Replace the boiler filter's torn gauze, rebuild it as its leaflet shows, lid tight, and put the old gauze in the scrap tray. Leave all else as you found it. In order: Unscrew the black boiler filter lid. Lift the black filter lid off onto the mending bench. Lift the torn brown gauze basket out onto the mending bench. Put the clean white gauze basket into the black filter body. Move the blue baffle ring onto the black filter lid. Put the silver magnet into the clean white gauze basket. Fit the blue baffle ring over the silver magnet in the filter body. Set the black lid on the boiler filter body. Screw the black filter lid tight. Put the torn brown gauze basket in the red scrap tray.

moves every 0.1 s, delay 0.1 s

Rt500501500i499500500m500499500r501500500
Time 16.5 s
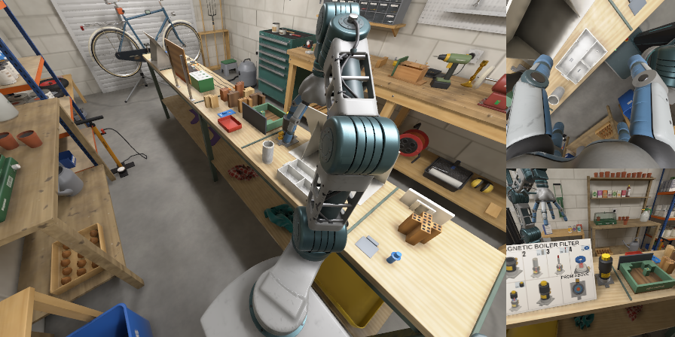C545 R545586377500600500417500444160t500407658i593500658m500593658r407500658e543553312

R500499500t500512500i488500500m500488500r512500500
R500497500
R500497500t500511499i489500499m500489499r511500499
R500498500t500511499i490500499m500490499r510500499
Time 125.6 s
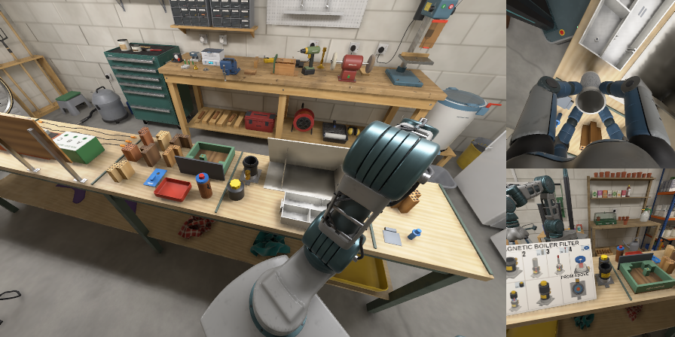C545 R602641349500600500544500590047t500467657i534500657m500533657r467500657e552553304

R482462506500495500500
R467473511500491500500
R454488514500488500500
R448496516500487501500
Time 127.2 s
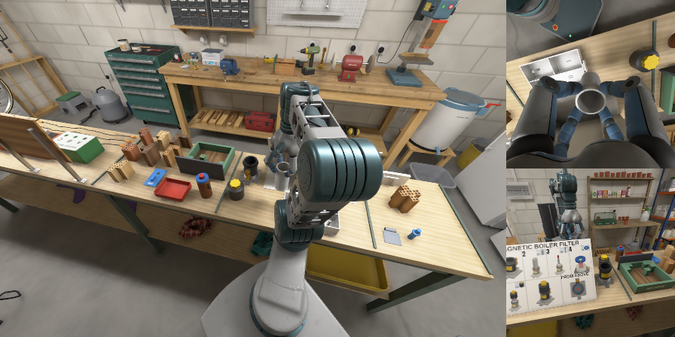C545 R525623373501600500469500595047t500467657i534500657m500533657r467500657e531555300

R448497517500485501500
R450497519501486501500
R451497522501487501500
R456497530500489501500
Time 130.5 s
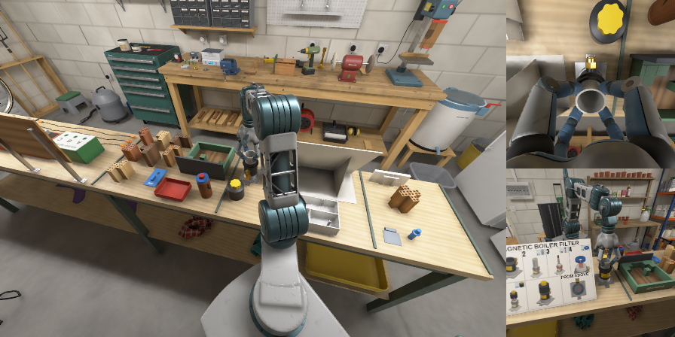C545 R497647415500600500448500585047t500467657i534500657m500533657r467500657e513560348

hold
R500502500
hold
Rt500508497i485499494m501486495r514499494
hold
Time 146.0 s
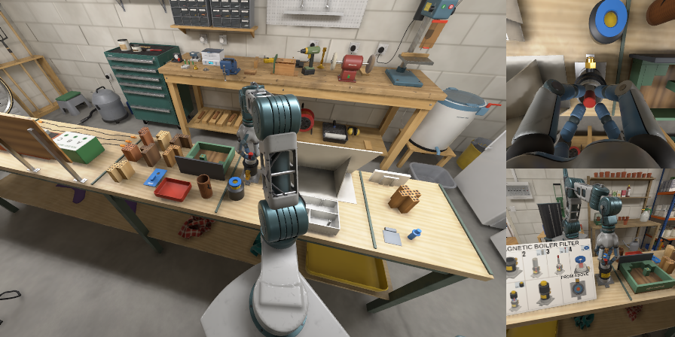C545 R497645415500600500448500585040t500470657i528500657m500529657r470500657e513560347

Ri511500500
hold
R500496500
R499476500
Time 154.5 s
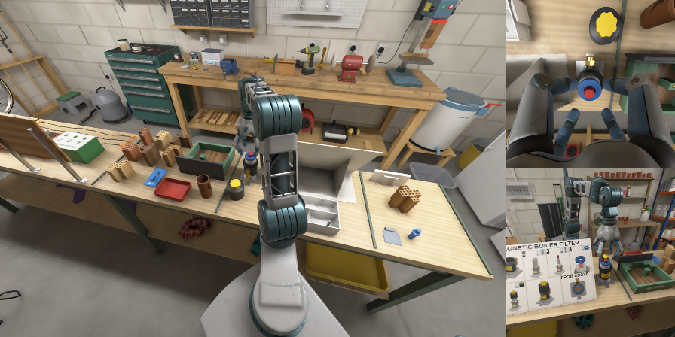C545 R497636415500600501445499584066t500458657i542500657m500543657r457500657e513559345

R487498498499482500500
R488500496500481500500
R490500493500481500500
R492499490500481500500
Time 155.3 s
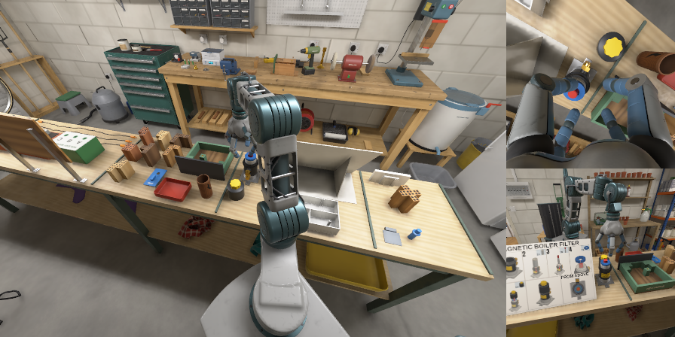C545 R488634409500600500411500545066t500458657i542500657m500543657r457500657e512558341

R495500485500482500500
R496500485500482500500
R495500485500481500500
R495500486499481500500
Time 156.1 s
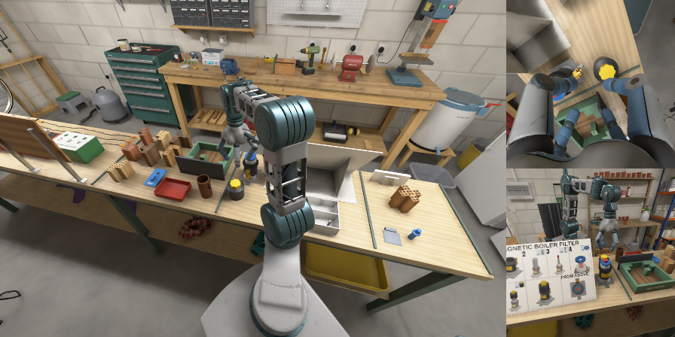C545 R485634397500600501400500491066t500458657i542500657m500543657r457500657e516555333

R496500486500481500500
R496501486500481500500
R496502487499482500500
R496504488499482500500
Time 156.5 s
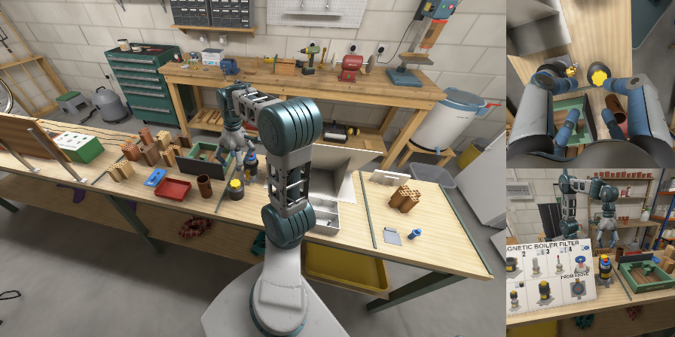C545 R483634390500600501407500464066t500458657i542500657m500543657r457500657e518554329

R496508488500483500500
R497524491500489500500
R498540494
R499533497
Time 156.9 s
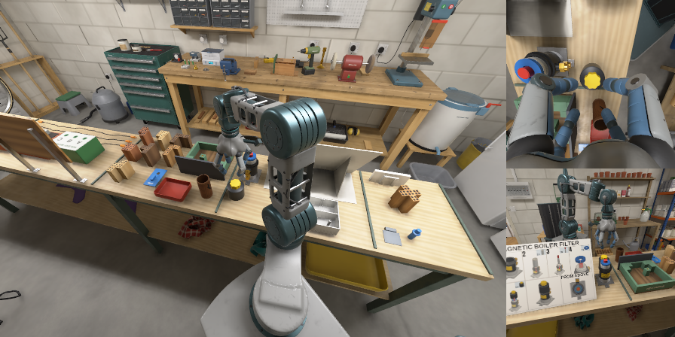C545 R481639386500600501417500444066t500458657i542500657m500543657r457500657e519554327

R500513499
hold
hold
hold
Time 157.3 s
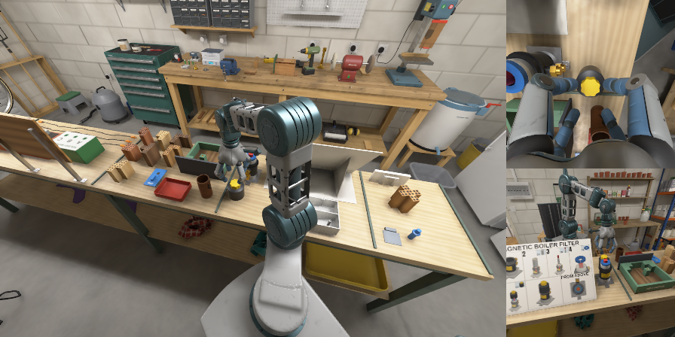C545 R481647385500600500417500444066t500458657i542500657m500543657r457500657e518554329

R500517500i498500500m500498500r501500500
R500533500t500503500i493500499m500493499r506500499
R500534500t500500501i498500500m500498500r501500500
R500524500t500504500i495500499m500494499r506500499
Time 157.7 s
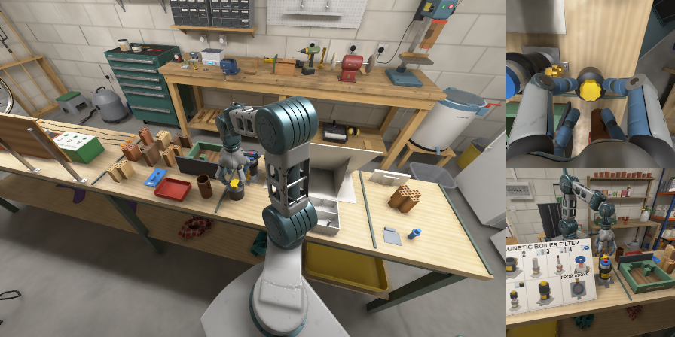C545 R481654385500600500417500444063t500458657i540500657m500541657r459500657e516555332

R500512499t500500501i502500501m500502501r499500501
hold
Rt500499500
hold
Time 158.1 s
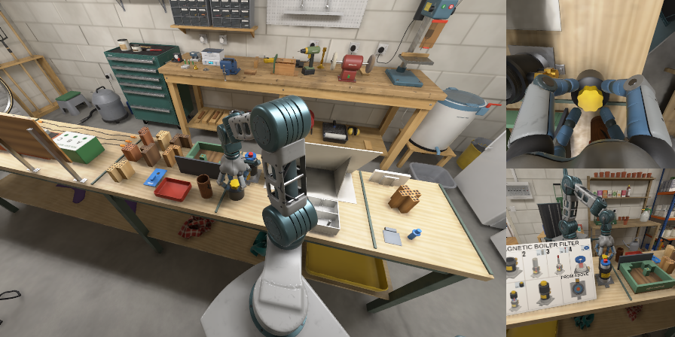C545 R481661385500600500417500444061t500459658i539500657m500540658r460500657e514556334

Rm500501500
Rt500505500i495500500m500494500r505500500
hold
Rt500505500i495500500m500494500r505500500
Rt500505500i495500500m500494500r505500500
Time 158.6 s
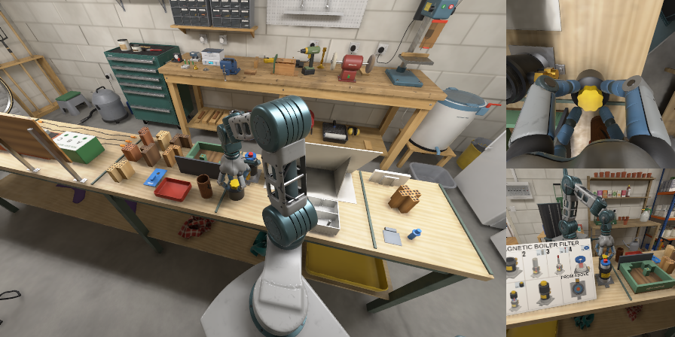C545 R481661385500600500417500444053t500464657i536500658m500536658r464500657e514556334

Rt500505500i495500500m500494500r505500500
Rt500505500i495500500m500494500r505500500
Rt500505500i495500500m500494500r505500500
Rt500499500i499500500m500499500r505500500
Rt500505498i492500497m500491496r507500497
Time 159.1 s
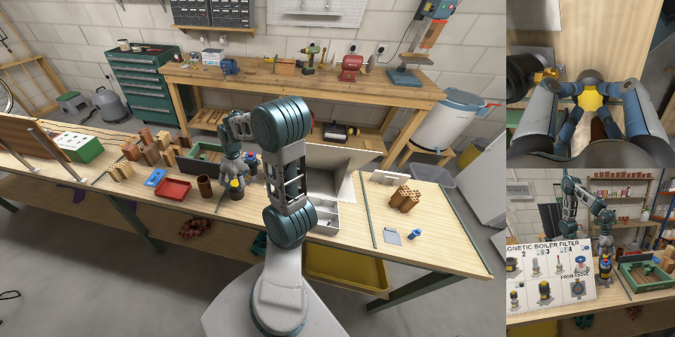C545 R481660385500600500417500444042t500469658i531500658m500530659r469500658e514556334

Rt500516493i477500489m500476488r522500490
Rt500525488i464500480m500463479r534500480
Rt500527486i461500476m500461475r537500477
R500494500t500526487i462500477m500461476
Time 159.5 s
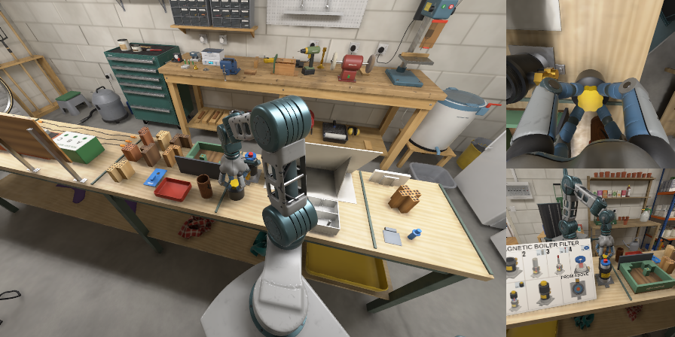C545 R481661385500600500417500444038t500471657i529500657m500528657r472500657e514556334

R500484500
R500471500
R500458500
R500450500
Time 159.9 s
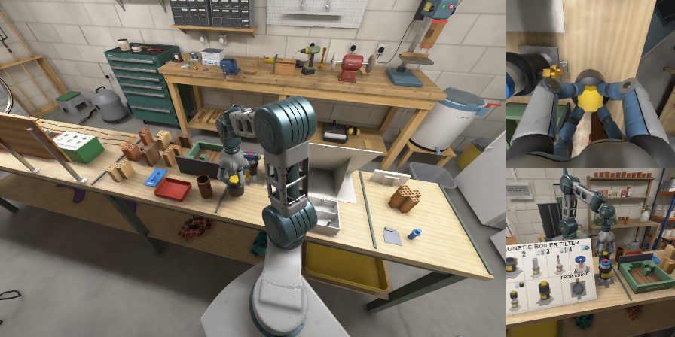C545 R481652385500600500417500444038t500471656i529500657m500528657r472500657e516555331

R500448500
R502451505
R504455515
R508465527
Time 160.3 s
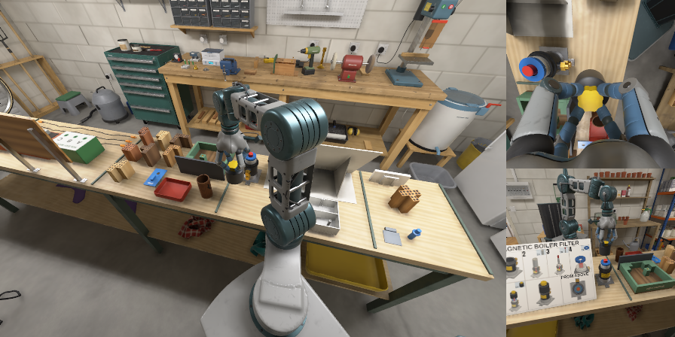C545 R482631386500600501417500444038t500471656i529500657m500528657r472500657e519553326

R512477539
R515486547
R515489549
R519491543
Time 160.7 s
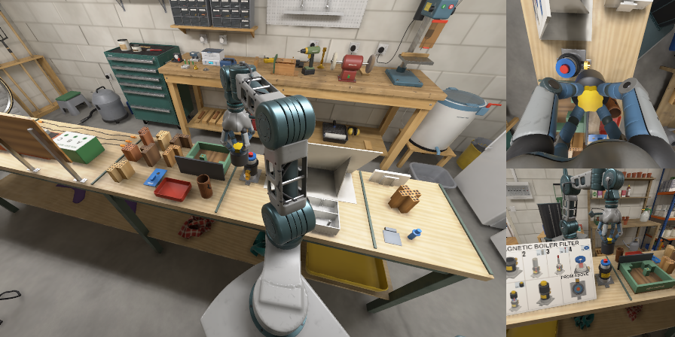C545 R487621403500600500417500444038t500471656i529500657m500528657r472500657e516555335

R526493534501502500500
R526506521
R518526508
R507532501
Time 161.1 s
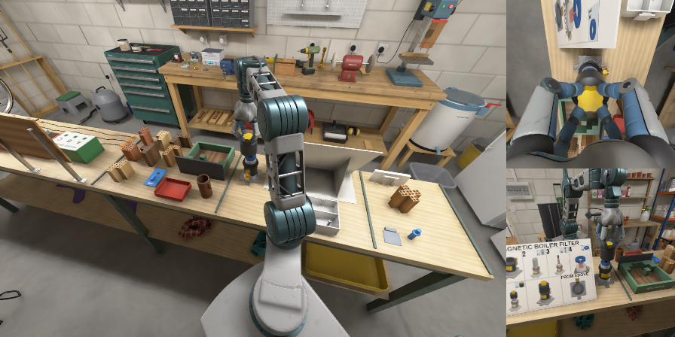C545 R496622415500600500416500445038t500471656i529500657m500528657r472500657e516560346

R502518499
R500504499
hold
hold
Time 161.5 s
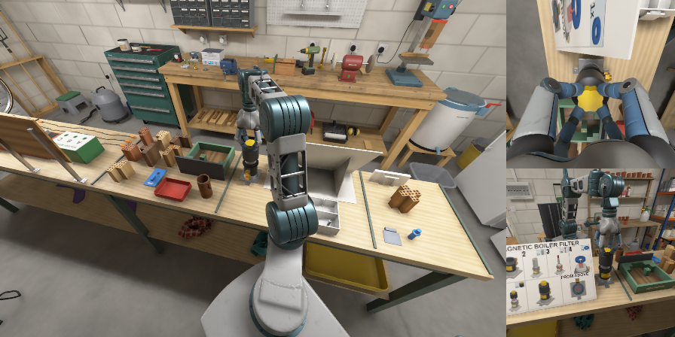C545 R497629415500600500416500445038t500471656i529500657m500528657r472500657e518560346

R500503500500493500500
R500507500500485500500
R500510500500481500500
R500509500500482500500
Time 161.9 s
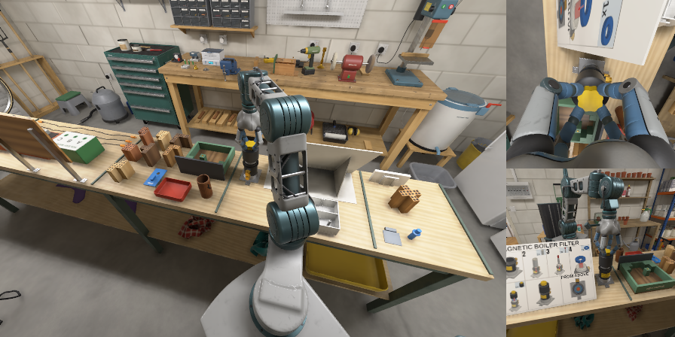C545 R497631415500600500425500434038t500471656i529500657m500528657r472500657e518560346

R500508500500488500500
R500507499500495500500
R500506500
R500505500
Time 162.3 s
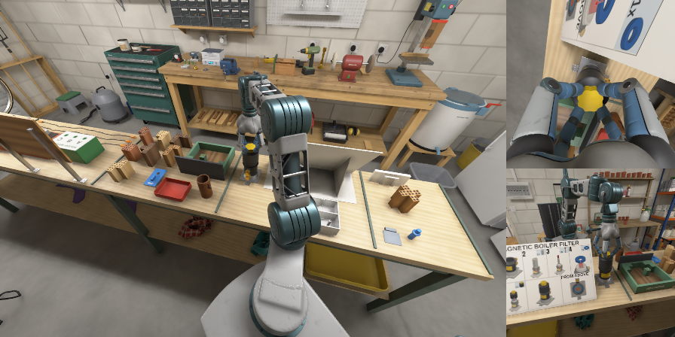C545 R497635415500600500435500424038t500471656i529500657m500528657r472500657e519560346

R500504500
hold
hold
R500501500500507500500
R500500500500518500500
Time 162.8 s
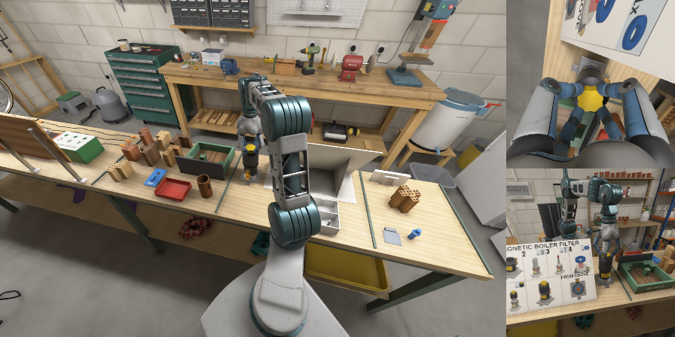C545 R497636415500600500435500424038t500471656i529500657m500528657r472500657e519560347

R500500500500534500500e500500500
R500500500500547500500
R500500500500553500500
R500500500500555500500
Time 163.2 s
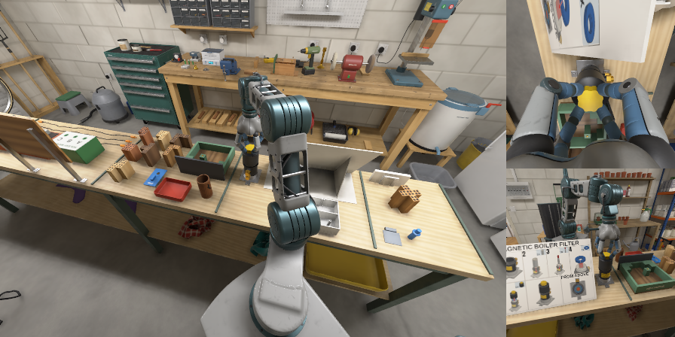C545 R497636415499600500409500459038t500471656i529500657m500528657r472500657e518560346

R500500500500555500500
R500500500500555500500
R500500499500555500500
R500500499500555500500
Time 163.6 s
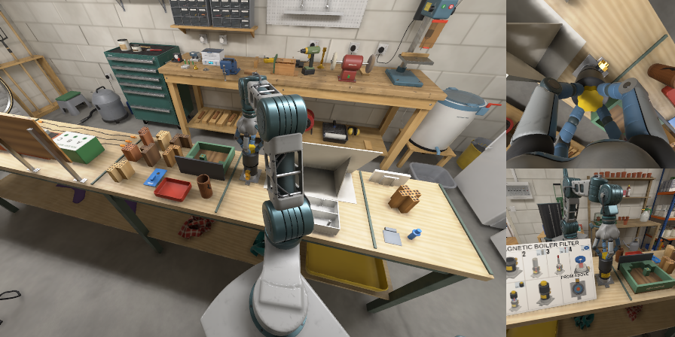C545 R497636415499600500404499527038t500471656i529500657m500528657r472500657e516559346

R500500499499555500500
R500500499499555500500
R500499499500555500500e496499499
R500499499500555500500
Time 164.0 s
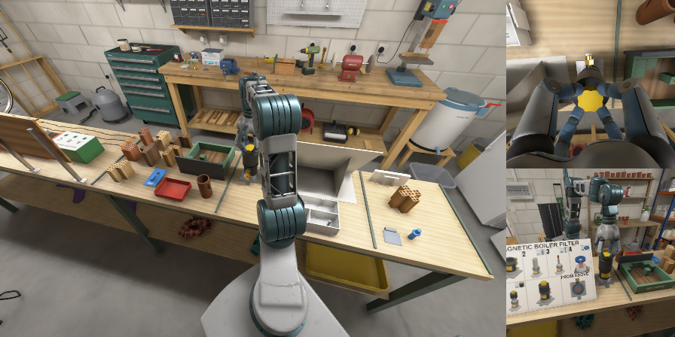C545 R497636415500600500462500592038t500471656i529500657m500528657r472500657e513559345

R499499499500555500500
R499499499500555500500
R499499499500555500500
R499499499500555500500
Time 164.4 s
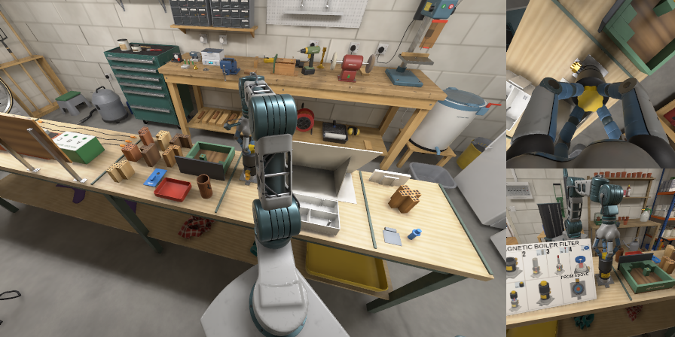C545 R498636415500600501540499592038t500471656i529500657m500528657r472500657e510559344

R499499499500555501500t500525488m501461476
R499499499500554501500
R499499500500554500500
R499499500500555500500m501461476
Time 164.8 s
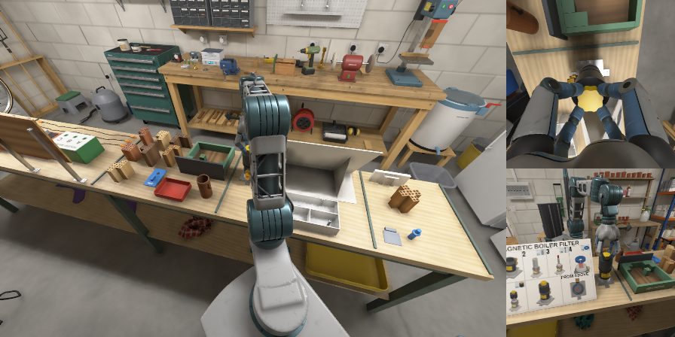C545 R498636415500600500590500544038t500471656i529500657m500528657r472500657e507558344

R499499500500555500500m501461476
R499498500500555500500m501461476
R499498500500555500500m501461476
R499498500501555500500m501461476
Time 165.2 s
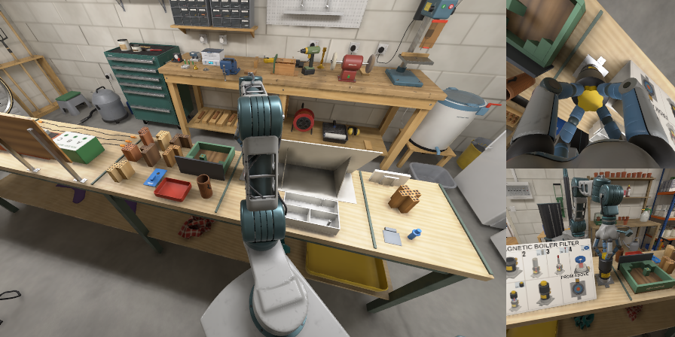C545 R498636415500600500591500458038t500471656i529500657m500528657r472500657e503559344

R499498500501555500500m501461476e497500499
R499498500501551500500m501461476
R499498500500532501500m501461476
R499498500500513500500m501461476
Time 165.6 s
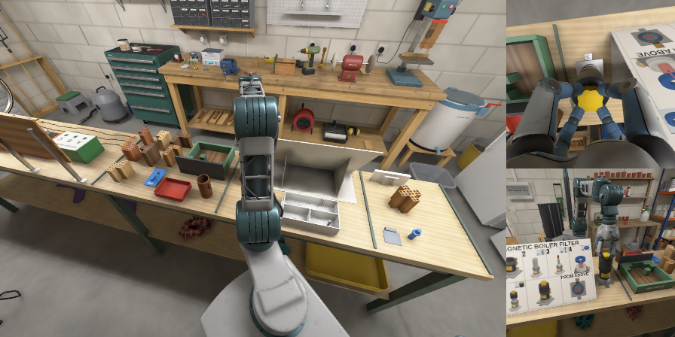C545 R497636415500600500535500406038t500471656i529500657m500528657r472500657e501559343

Rm501461476
Rm501461476
Rm502461476
Rt500513495i479500491m501479490r520500491
R500499500501499500500t500499500i501500500m500501500r501500500
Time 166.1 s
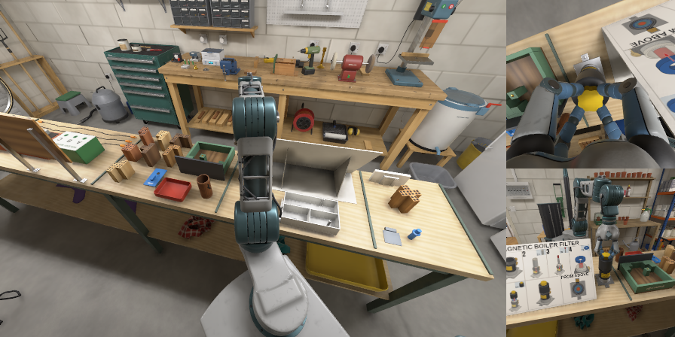C545 R497636415500600500524500403038t500471656i529500657m500528657r472500657e501559344

Rt500498500i502500500m500502500r498500500
R500499500500499500500t500496500i504500500m500504500r496500500
R500500501500495500500t500496500i504500500m500504500r496500500
R500500500500488500500t500497500
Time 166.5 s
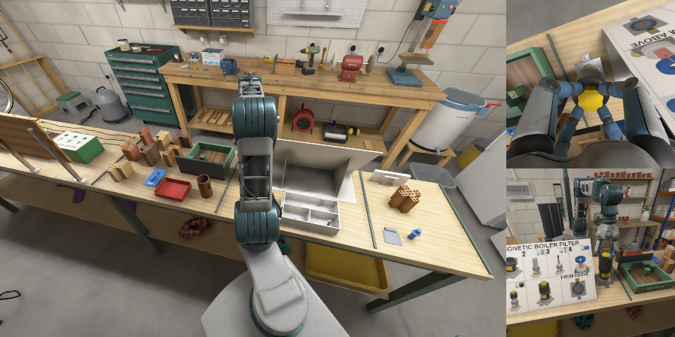C545 R497636415500600500525500403044t500468657i532500657m500531658r469500657e501559344

R500500500500476500500t500499500m500503500r498500500
R500500500500462500500m500503500r498500500
R501500500500452500500t500499500i501500500r498500500
R500500500500449500500i501500500r498500500
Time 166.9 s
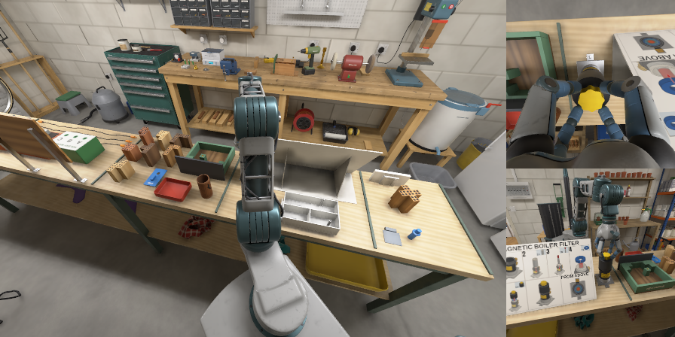C545 R497636415500600501556500417051t500465657i535500658m500535658r466500657e502559344

R500500500500448500500i501500500
R500500500499448500500
R500500500499448500500
R500500500500448500500
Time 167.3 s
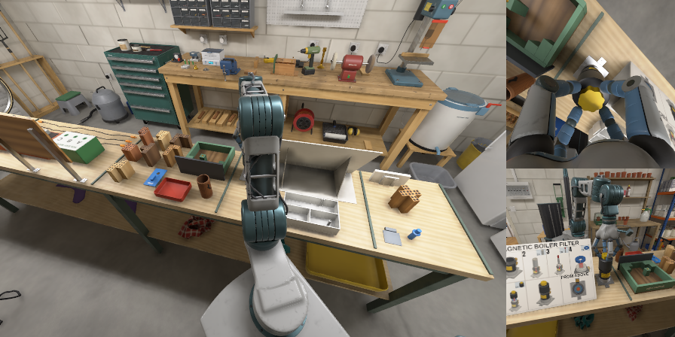C545 R497636415500600500597500477053t500464657i536500658m500536658r464500657e505559344

R500500499500448500500
R500500499500448500500
R500500500500448500500
R501500501500448500500
